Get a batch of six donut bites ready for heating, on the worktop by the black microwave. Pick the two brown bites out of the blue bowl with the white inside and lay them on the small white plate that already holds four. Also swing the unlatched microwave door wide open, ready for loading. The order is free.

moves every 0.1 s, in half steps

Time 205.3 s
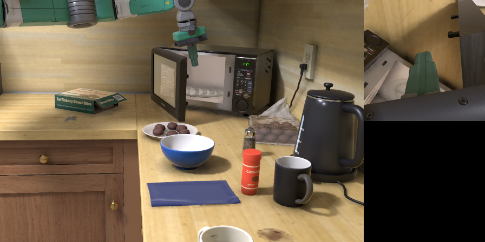C516 R512552620522597510409524466000e416507594

R485500495
R470500488
R454502485501504502500
R448502481501510504500
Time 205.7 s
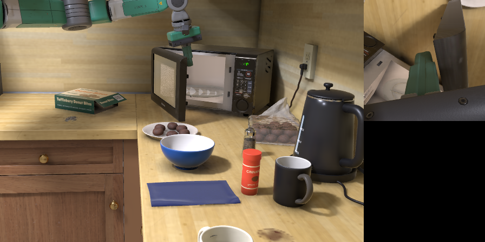C516 R506552618521597511408524468000e410509601

R436502476500518506500
R424502472501528508500e436514553
R414502474503532509500e427514552
R409500478506534506500e421514552
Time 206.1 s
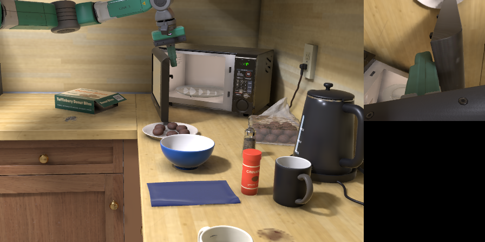C516 R491552613519598510403520486000e397513611

R408500482506534506500e419514546
R406504487506534506500e418514543
R406500494506532506500e424506536
R406502498506534506500e421506533
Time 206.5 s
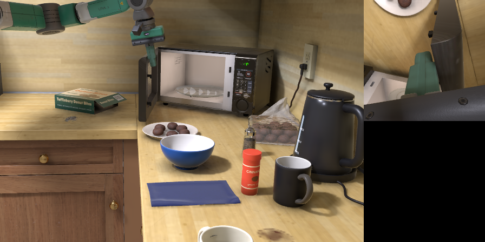C516 R472552611519598512402518509000e381515620

R404502505505534507500
R407500508505532507500
R416500514506530506500
R424500515506528506500e433498514
